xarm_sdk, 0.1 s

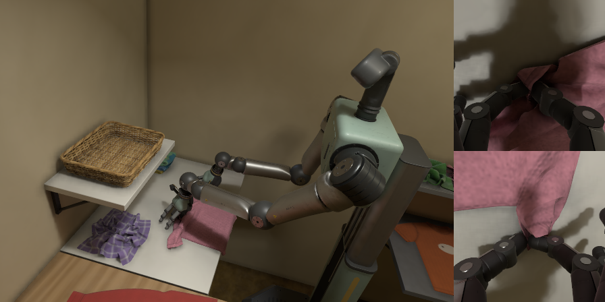R 588 -189 823, 30 1 -95, 95 2 30, 0, tips 0 -11 143, 23 78 145, 0 6 143, -23 78 145. L 643 4 819, 16 -9 -98, -57 -82 -2, 0, tips 0 10 145, 23 -81 144, 0 -7 146, -23 -78 145. Base. Camera 309 959 1833, 14 -83 -53, -96 -25 13
right.set_servo_cartesian([588.1, -188.9, 823.4, 162.5, -0.1, 91.2])
right.set_gripper_position(0)
right.move_thumb(0.0, -11.0, 142.9)
right.move_index(23.0, 77.8, 145.0)
right.move_middle(0.0, 5.9, 142.5)
right.move_ring(-23.0, 77.7, 144.9)
left.set_servo_cartesian([643.3, 4.3, 818.8, -178.8, -10.4, -34.9])
left.set_gripper_position(0)
left.move_thumb(0.0, 9.9, 144.6)
left.move_index(23.0, -81.1, 143.6)
left.move_middle(0.0, -7.0, 146.3)
left.move_ring(-23.0, -77.9, 144.8)
base.move(0.0, 0.0, 0.0)

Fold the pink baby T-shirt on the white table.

right.set_servo_cartesian([588.3, -188.8, 823.2, 162.6, 0.0, 91.2])
right.move_thumb(0.0, 11.7, 130.4)
right.move_index(23.0, 77.9, 144.9)
right.move_middle(0.0, -24.8, 122.3)
right.move_ring(-23.0, 77.4, 145.0)
left.set_servo_cartesian([641.8, 5.5, 814.7, -178.8, -10.1, -34.9])
left.move_thumb(0.0, -18.3, 127.9)
left.move_index(23.0, -77.4, 145.0)
left.move_middle(0.0, 33.8, 116.6)
left.move_ring(-23.0, -78.3, 144.6)
base.move(-0.2, 0.0, 0.0)
